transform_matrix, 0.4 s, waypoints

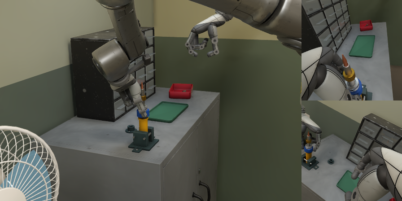R 493 -95 1139, -9 22 -97, 93 37 0, 16, tips 16 28 122, 18 74 124, 7 47 80, -11 43 71. L 553 171 1011, -28 -28 -92, -71 71 0, 21, tips 14 -24 134, 16 -76 136, 7 -47 80, -11 -43 72. Base. Camera -66 1000 1364, 55 -78 -30, -82 -57 -2
right matrix: -0.360 0.928 -0.090 0.493 0.901 0.371 0.224 -0.095 0.241 0.000 -0.971 1.139; gripper: 0.016; thumb: 0.016 0.028 0.122; index: 0.018 0.074 0.124; middle: 0.007 0.047 0.080; ring: -0.011 0.043 0.071
left matrix: -0.647 -0.709 -0.281 0.553 -0.651 0.705 -0.281 0.171 0.397 0.001 -0.918 1.011; gripper: 0.021; thumb: 0.014 -0.024 0.134; index: 0.016 -0.076 0.136; middle: 0.007 -0.047 0.080; ring: -0.011 -0.043 0.072
base: 0.000 0.000 0.000

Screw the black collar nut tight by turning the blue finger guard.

right matrix: -0.360 0.929 -0.090 0.493 0.901 0.371 0.224 -0.095 0.241 0.000 -0.970 1.139; index: 0.017 0.073 0.124
left matrix: -0.699 -0.647 -0.305 0.553 -0.594 0.762 -0.256 0.171 0.398 0.002 -0.917 1.011; gripper: 0.004; thumb: 0.016 -0.045 0.129; index: 0.019 -0.056 0.130; middle: 0.007 -0.047 0.076; ring: -0.011 -0.043 0.069
